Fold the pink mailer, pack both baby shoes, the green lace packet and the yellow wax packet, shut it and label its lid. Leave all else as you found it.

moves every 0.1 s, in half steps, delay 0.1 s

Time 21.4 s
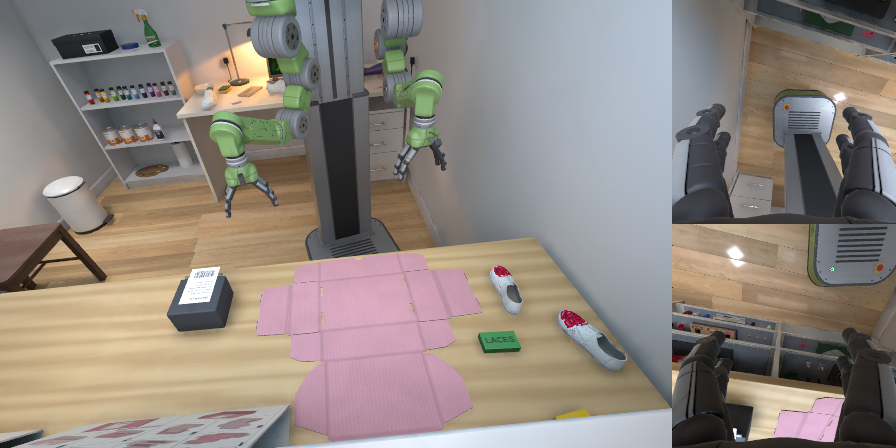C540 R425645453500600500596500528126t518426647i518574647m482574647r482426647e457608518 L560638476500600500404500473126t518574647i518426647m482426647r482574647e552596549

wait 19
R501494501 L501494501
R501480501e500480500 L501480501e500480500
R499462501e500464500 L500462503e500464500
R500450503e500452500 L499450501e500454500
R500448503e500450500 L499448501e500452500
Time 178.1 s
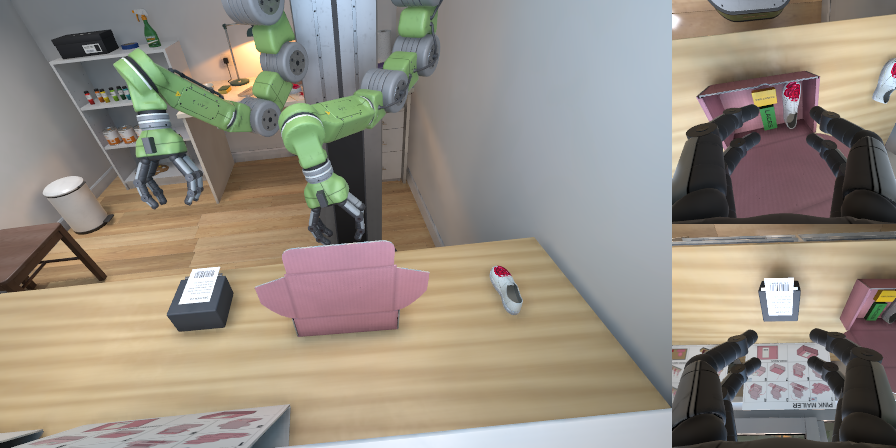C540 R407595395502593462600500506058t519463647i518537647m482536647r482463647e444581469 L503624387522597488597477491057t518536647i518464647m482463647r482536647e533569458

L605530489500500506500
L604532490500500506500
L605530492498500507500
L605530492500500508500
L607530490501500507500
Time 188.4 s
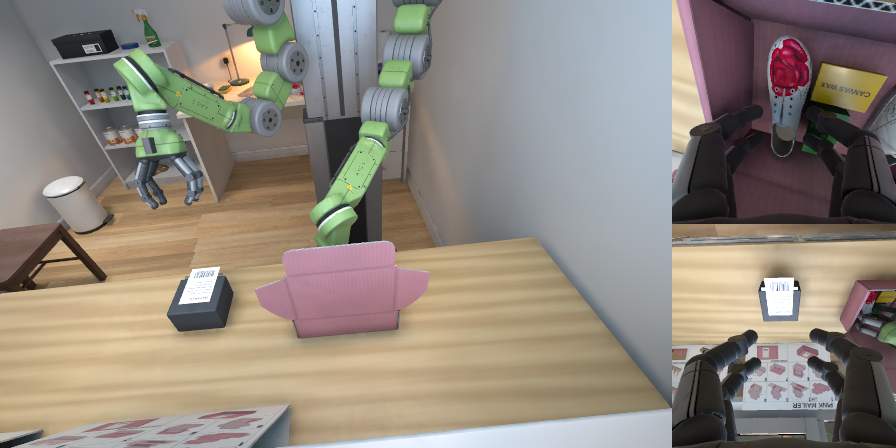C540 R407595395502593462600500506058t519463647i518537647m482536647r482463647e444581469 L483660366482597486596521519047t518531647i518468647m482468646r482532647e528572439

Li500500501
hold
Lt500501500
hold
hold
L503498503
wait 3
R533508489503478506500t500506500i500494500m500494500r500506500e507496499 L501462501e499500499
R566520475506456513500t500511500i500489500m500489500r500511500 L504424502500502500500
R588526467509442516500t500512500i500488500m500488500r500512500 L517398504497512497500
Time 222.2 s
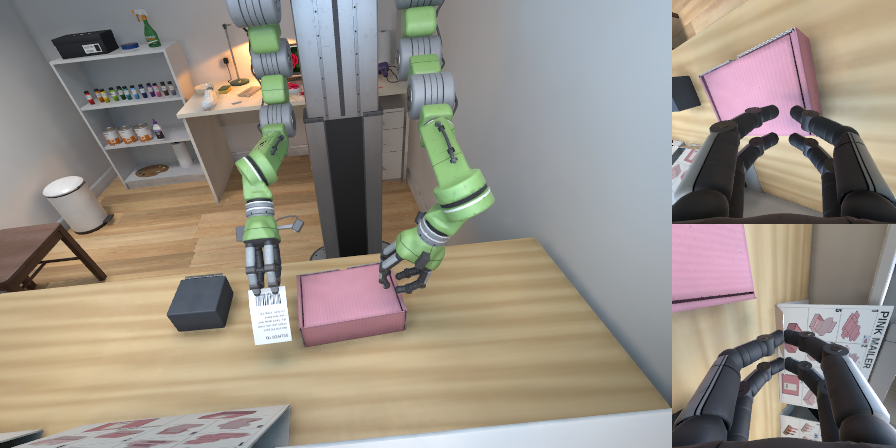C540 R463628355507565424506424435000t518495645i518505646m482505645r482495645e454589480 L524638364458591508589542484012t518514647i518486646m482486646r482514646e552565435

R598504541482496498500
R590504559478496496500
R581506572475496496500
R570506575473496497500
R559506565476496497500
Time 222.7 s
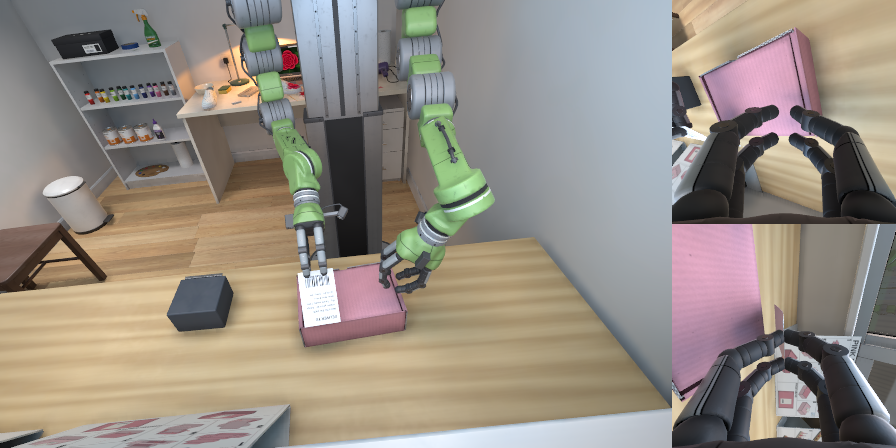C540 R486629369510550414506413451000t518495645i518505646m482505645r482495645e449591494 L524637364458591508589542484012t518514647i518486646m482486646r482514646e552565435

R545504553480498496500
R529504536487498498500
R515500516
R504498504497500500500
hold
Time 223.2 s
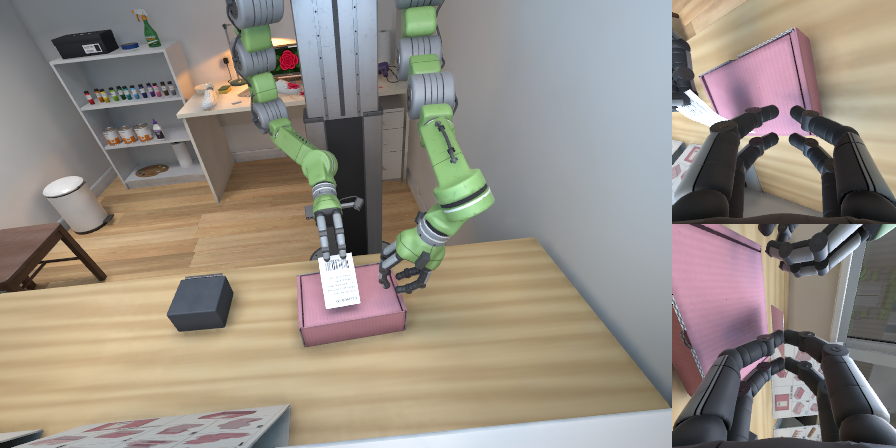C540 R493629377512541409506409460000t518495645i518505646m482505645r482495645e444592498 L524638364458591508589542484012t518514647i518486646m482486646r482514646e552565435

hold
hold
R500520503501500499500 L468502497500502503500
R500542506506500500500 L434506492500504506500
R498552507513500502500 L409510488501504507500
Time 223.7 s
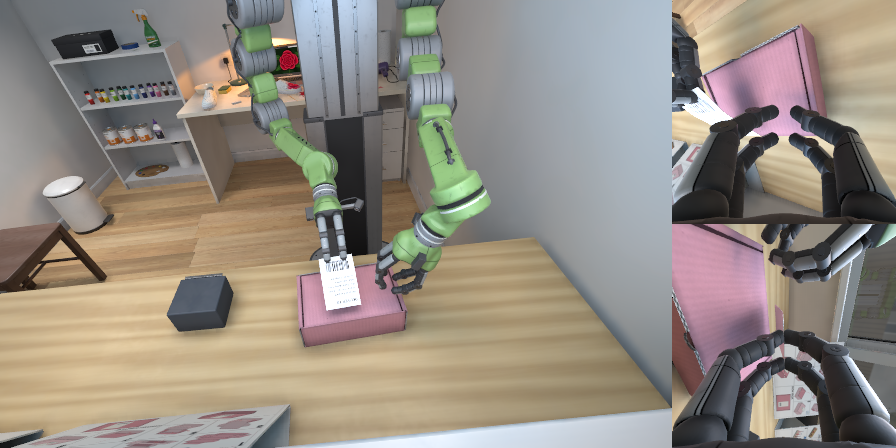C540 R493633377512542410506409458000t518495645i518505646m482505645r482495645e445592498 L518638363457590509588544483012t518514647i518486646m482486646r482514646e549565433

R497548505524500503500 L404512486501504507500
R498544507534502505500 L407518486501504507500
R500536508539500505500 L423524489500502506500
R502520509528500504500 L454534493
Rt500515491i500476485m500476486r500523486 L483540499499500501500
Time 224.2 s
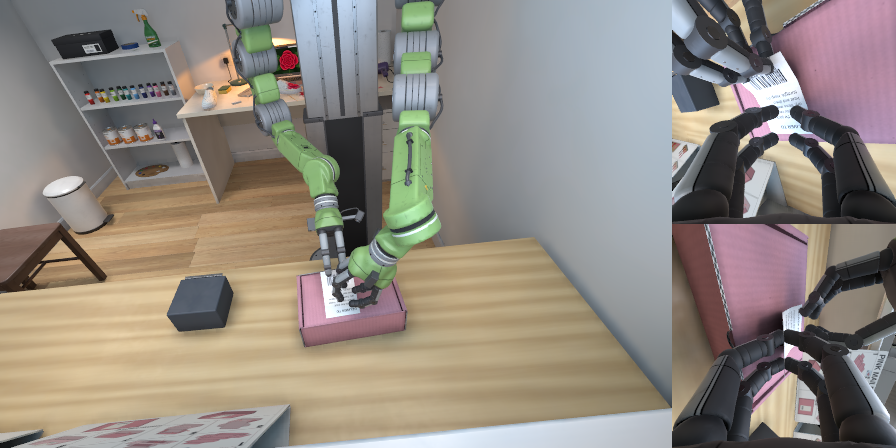C540 R492644379510563423508423437000t518495645i518505646m482505645r482495645e448591493 L497644360453588511586548481012t518514647i518486646m482486646r482514646e541562424

R503500503t500505497i500491496m500491496r500508496 L498532504
Rt500499500i500501500m500501500r500499500 L503516503e500506494
R501498499t500499500r500499500 Le501508499
Rt500499500i500502500m500502500r500499500 Lt500504502
R500500497t500498500i500502500m500502500r500498500 Lt500505502
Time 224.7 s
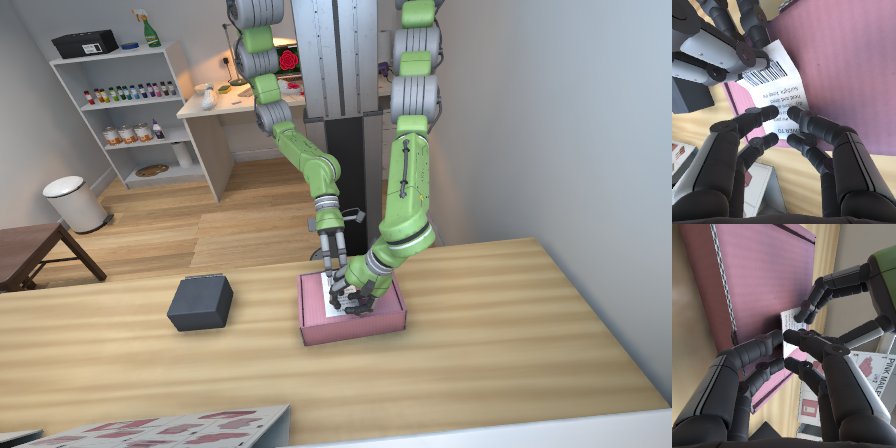C540 R492644379509564424508423436000t518493646i518507646m482507646r482493646e448592492 L497648359453587510585549481008t519511645i518486646m482486646r482512645e540563423

R500500497t500494500i500506500m500506500r500494500 L500506506r500504502
Rt500486500i500512500m500512500r500486500 Lt500506502
R501498499t500479500i500517501m500517501r500478500 Lr500505502
R500498497t500473500i500520501m500519501r500472500 Lt500507503r500505502
R500496497t500472498i500520501m500520501r500469498 Lr500506502
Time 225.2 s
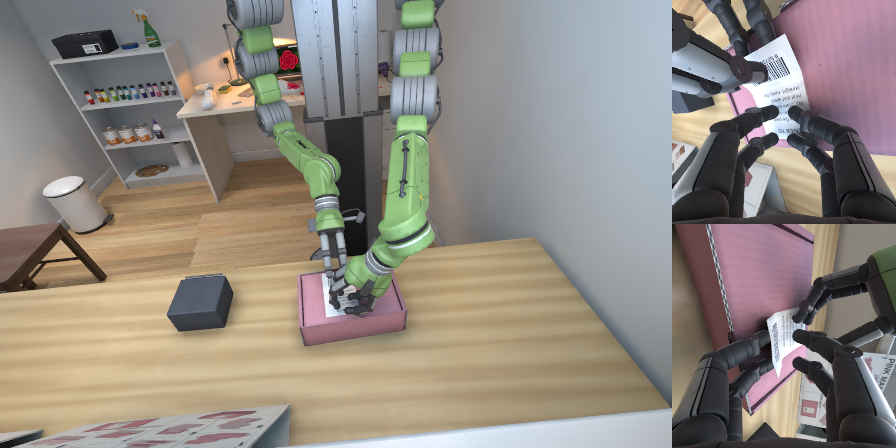C540 R492644378509564424508423436037t518471646i518524647m482523646r482473646e449592492 L497648359453587510585548481009t519512645i518486646m482486646r482512646e540563423

Rt501477497r500474498 Lt499507503
R500500508t501483498m500509500r500478498 Lt499508503r500506503
R498502515 Lr500507503
R498504518t500493501i500497499m500497499r500493500 Lt499509503
R496504520t500506502i500489498m500489498r500510500 Lr500508503
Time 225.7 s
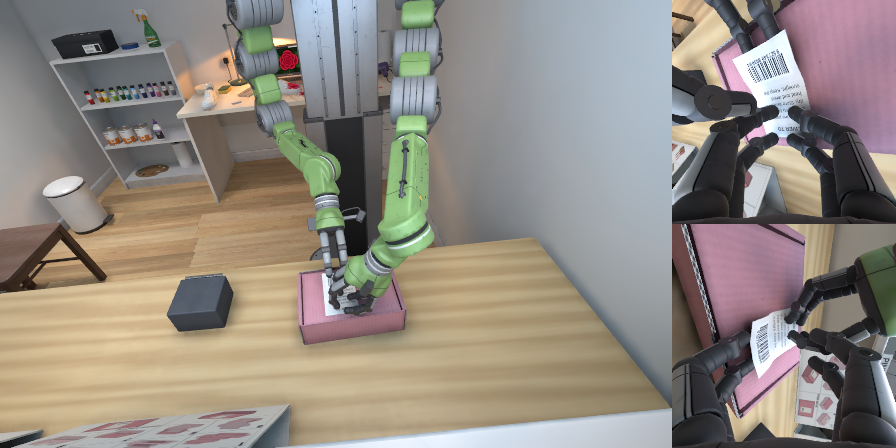C540 R493642377510563423508423437065t519455644i518536647m482537647r482456645e449592492 L497648359453587511585549481009t518512646i518486646m482486646r482511646e540563423

R496504520503500500500t500516501i500479496m500479496r500523498 Lt499510504r500509503
Rt500516500i500480496m500480496r500523497
Rt500500501i500511501m500511501r500495501 Lt499511504r500510503
Rm500518503
R501498499r500486502 Lt500510503
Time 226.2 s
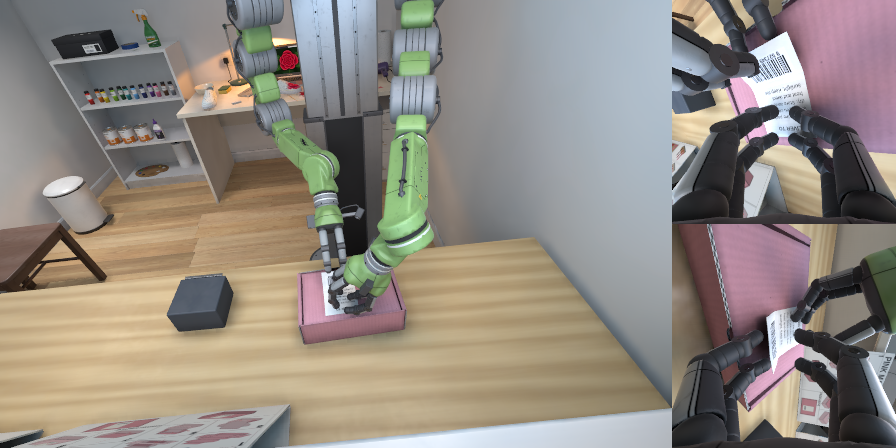C540 R492643380510564424508423436049t519465646i518530646m482531646r482468646e448592493 L496647360453587510585549481011t518513647i518486646m482486646r482513647e540563423

Ri500508501 Lr500509502
R500498506 Lt500511503r500509503
R497494530503500500500 L504510504
R494482554507500502500
R488454562518498505500
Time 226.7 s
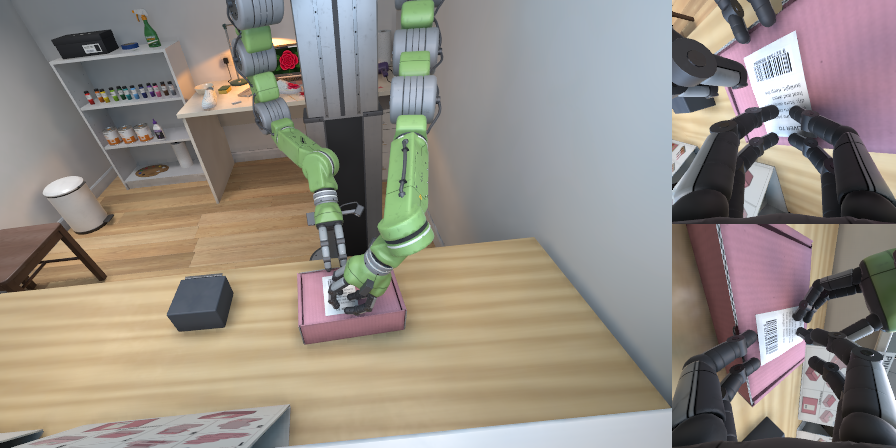C540 R492641385509566425508425435060t519462646i518538647m482538647r482462646e445590497 L496647359452587510585549481011t518513646i518486646m482486646r482513646e540563423

R479434546531494510500 L503506506500500497500t500515502i500497500m500497500r500513502
R455440500537478520500 L501494510499498487500t500522502i500491500m500491500r500519502
R434458457538462528500 L499482514497496476500t500524501i500490500m500490500r500522501
R421468433537454529500 L498482515498486467500t500519501r500518500
R420470429534452529500 L494490511498478464500r500509499
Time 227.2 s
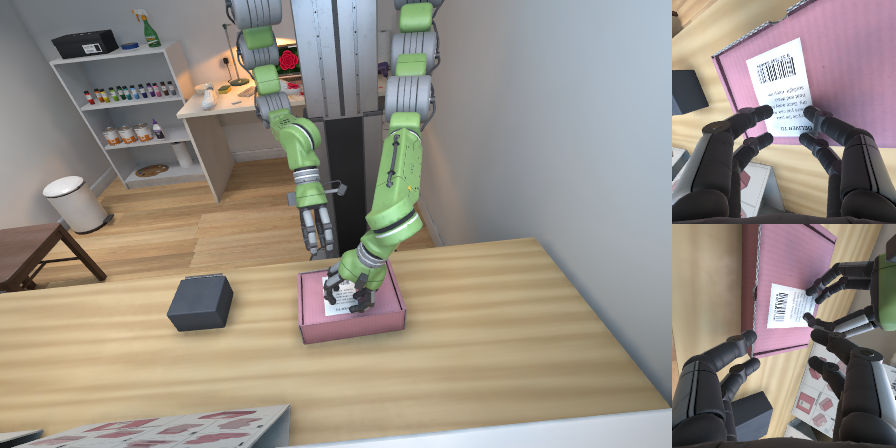C540 R479629383510586450537450421060t519462646i518538647m482538647r482462646e453586489 L496645361465593507592536484043t518536648i518477646m482477646r482533648e537564428

R421472433533454527500 L491496508496472463500t500493499r500494499
R427474439530456527500 L488500508498470464500t500487499r500489499
R439478450524464524500 L490502507498470464500t500487499
R455482462519474518500 L491506505498474467500
R477488480512486511500 L496514504498484480500r500497500
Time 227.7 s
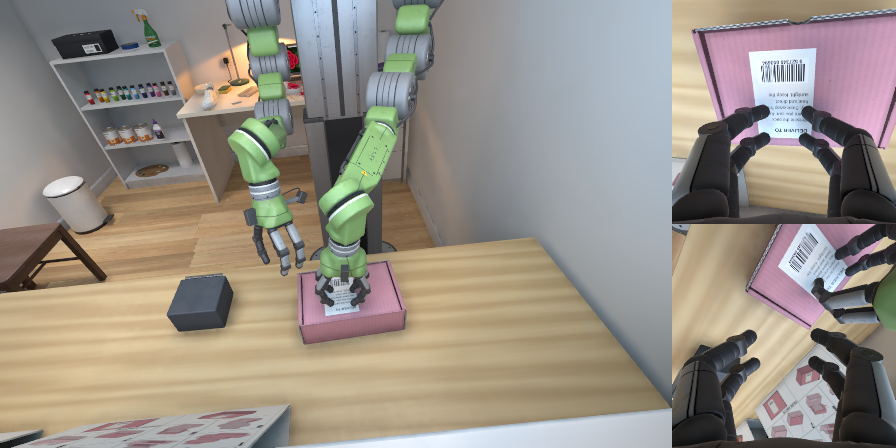C540 R462624369504597474570479432060t519462646i518538647m482538647r482462646e455580461 L494646362495600500600505508033t518525647i518476646m482476646r482525647e527561430

R493494495504496504500 L500520506
L504520504
L503514503
L501512504
L501508504r500501501
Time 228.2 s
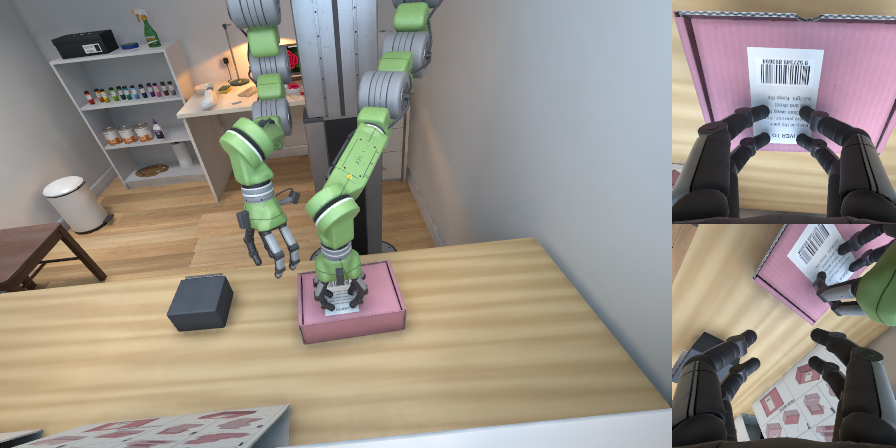C540 R461623369503597476572481433060t519462646i518538647m482538647r482462646e455579459 L494649362498600499599502511032t518524647i518476646m482476646r482523646e526560429

L501498504
L501486513
L498484537e509522537
L496490555
L499504547
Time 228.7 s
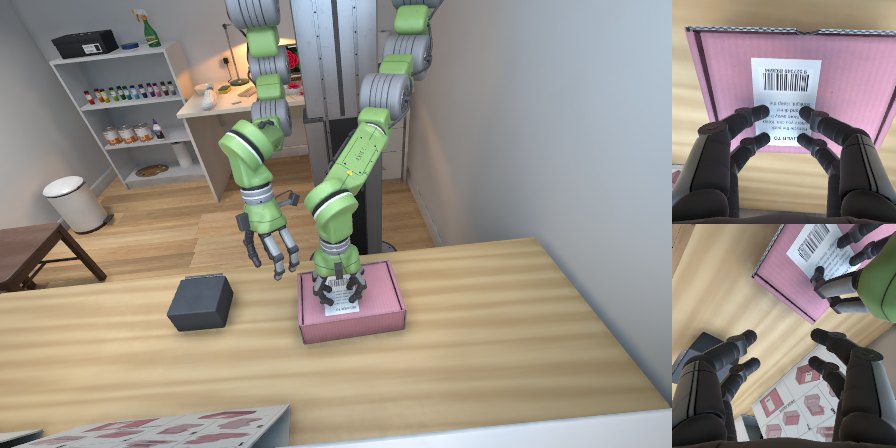C540 R461624368503597476572482433060t519462646i518538647m482538647r482462646e455579459 L494647367498600500599502511032t518524647i518476646m482476646r482524647e528564436

L500514521
L501518504
R501502499 L500516500
L501512501
L501508504r500500501
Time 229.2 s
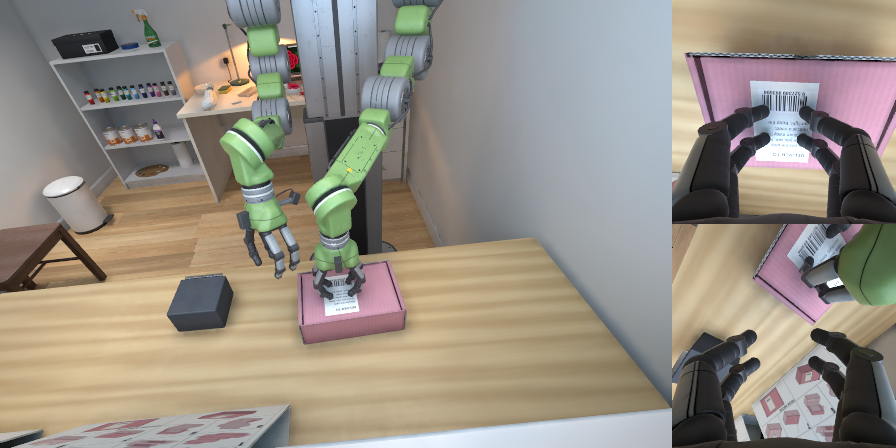C540 R461624369503597476572481433060t519462646i518538647m482538647r482462646e455579459 L493649370498600499599502511032t518524647i518476646m482476646r482524646e528566437

L503496506
L501486513
L498484531
L496490547
L498504540
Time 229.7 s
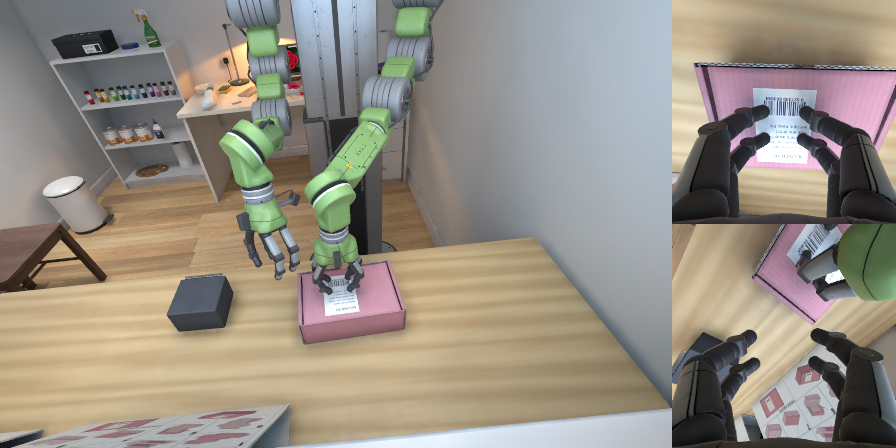C540 R461624368503597476572482433060t519462646i518538647m482538647r482462646e455579459 L493647375498600500599502511032t518524647i518476646m482476646r482524647e529567443

L500514521
L500518506
L501516501
L500512500
hold
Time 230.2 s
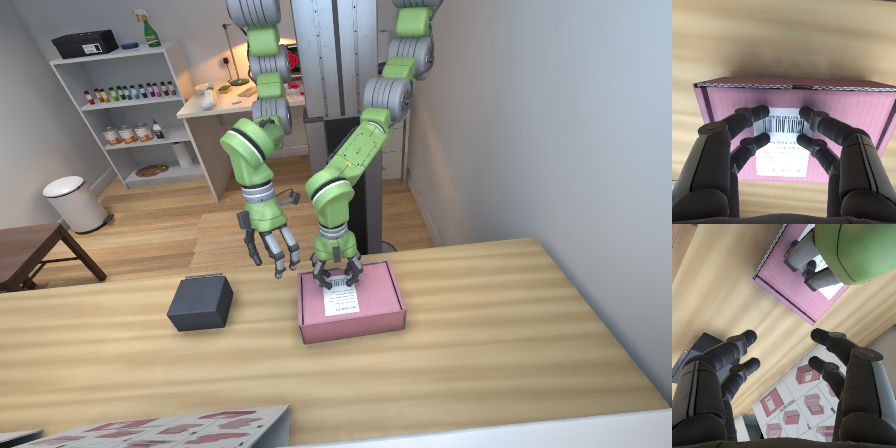C540 R461623369503597476572481433060t519462646i518538647m482538647r482462646e455579459 L493649377498600499599502511032t518524647i518476646m482476646r482524646e529568444

L501510501
hold
hold
Lr500501502
hold
R501500499 Lm500500501
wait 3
L503480503t500503500i500497500m500496500r500505502
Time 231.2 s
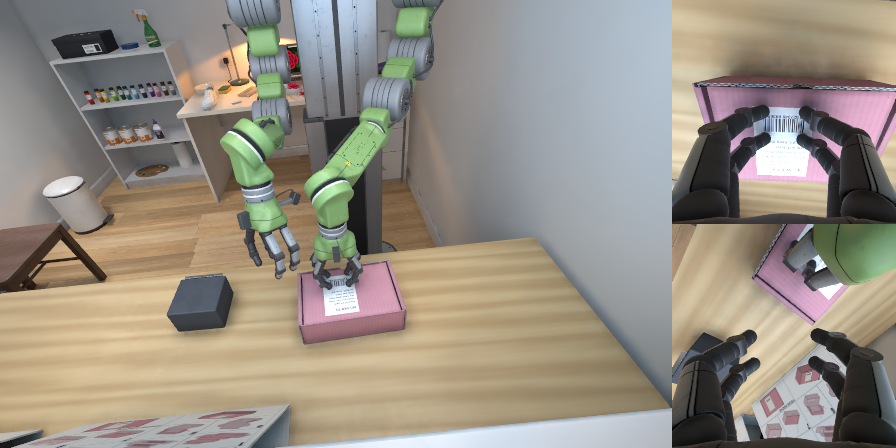C540 R461624368503597476572481433060t519462646i518538647m482538647r482462646e455579459 L493649377498600499599502511032t518524647i518476646m482476647r482524646e529568444

L508448503t500509500i500491500m500489500r500512502
L531426499500500500500t500513500i500487500m500485500r500515500
L559430503497500500500i500489500m500489500r500510499
L582444504496500498500t500506500
L592458504495500497500
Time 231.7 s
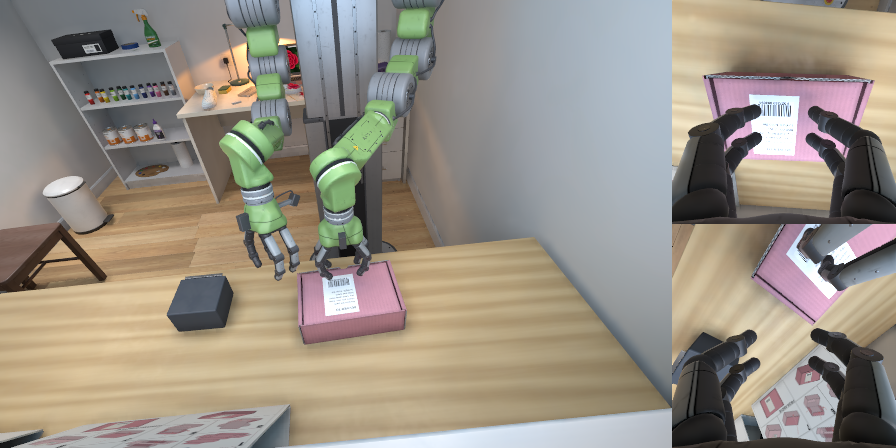C540 R461624368503597476572481433060t519462646i518538647m482538647r482462646e455579459 L500636377498600498599502511057t518537647i518464647m482463647r482537647e536566449

L598466501495500497500
L596468500495500497500
L594468499495500497500
L589470501495500497500
L579474501495500497500
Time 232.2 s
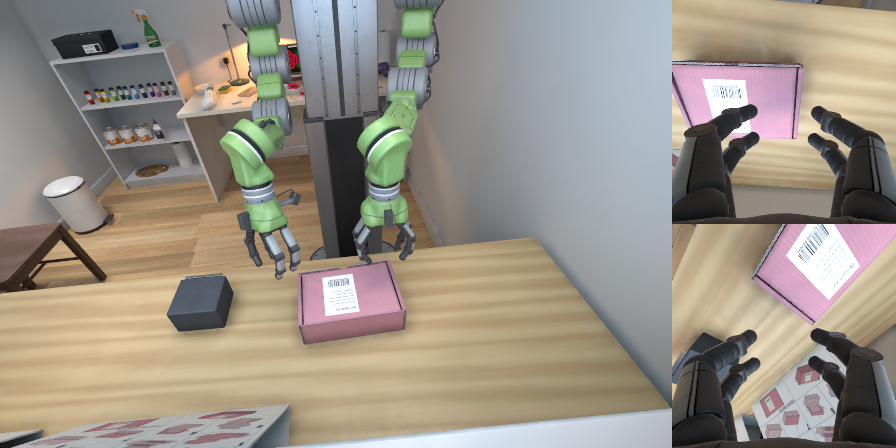C540 R461624368503597476572482433060t519462646i518538647m482538647r482462646e455579459 L525627377500600492599501511060t518538647i518462646m482462647r482538647e545567457

L564478502495500497500
L537486502
hold
hold
L499500501
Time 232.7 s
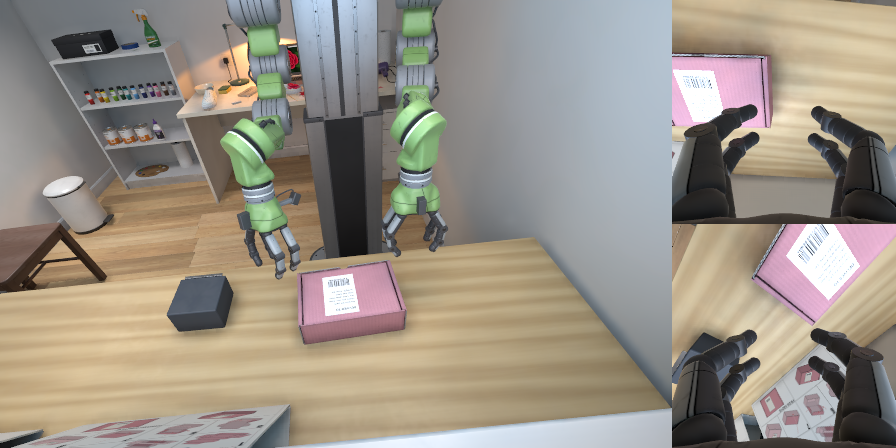C540 R461624368503597476572482433060t519462646i518538647m482538647r482462646e455579459 L536624377501599490599500511060t518538647i518462646m482462647r482538647e548567459

hold
hold
hold
hold
hold
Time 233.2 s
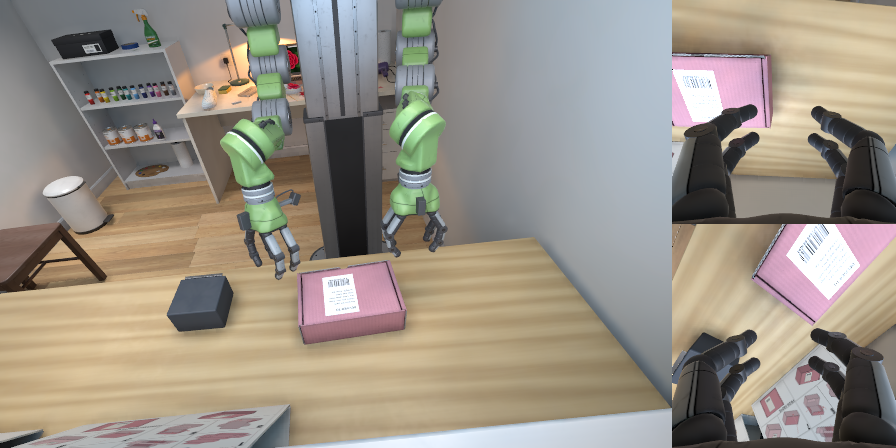C540 R461624368503597476572482433060t519462646i518538647m482538647r482462646e455579459 L535624377501599490599500511060t518538647i518462646m482462647r482538647e548567459

hold
hold
hold
hold
hold
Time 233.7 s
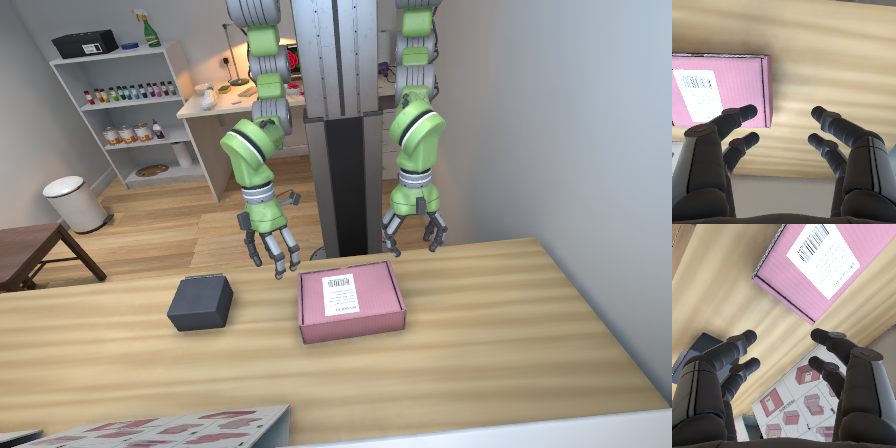C540 R461624368503597476572482433060t519462646i518538647m482538647r482462646e455579459 L535624377501599490599500511060t518538647i518462646m482462647r482538647e548567459

done
